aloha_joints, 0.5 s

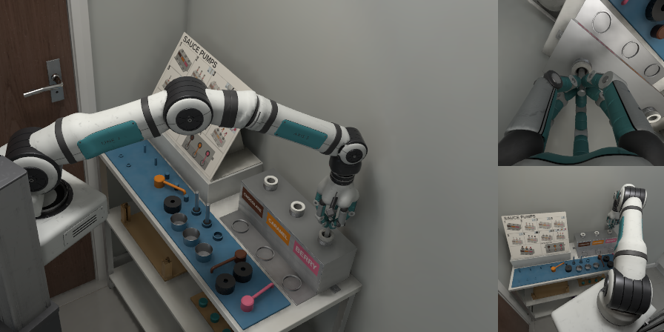R joints 46 61 52 0 67 -97, 562 -511 202, 0 0 -100, 62 79 0, 13, tips 0 -13 146, 13 -4 146, 9 12 145, -9 12 146, -13 -4 146. Torso joints 735. Base. Camera -564 -906 1330, 66 39 -64, 57 -82 9
[0.795, 1.064, 0.912, 0.004, 1.167, -1.700, 0.08, 0.000, -0.013, 0.146, 0.013, -0.004, 0.146, 0.009, 0.012, 0.145, -0.009, 0.012, 0.146, -0.013, -0.004, 0.146, 0.735, 0.000, 0.000, 0.000]

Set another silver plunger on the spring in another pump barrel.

[0.761, 0.899, 1.130, 0.004, 1.113, -1.666, 0.15, 0.000, -0.020, 0.146, 0.019, -0.006, 0.147, 0.012, 0.016, 0.147, -0.012, 0.016, 0.147, -0.019, -0.006, 0.146, 0.735, 0.000, 0.000, 0.000]
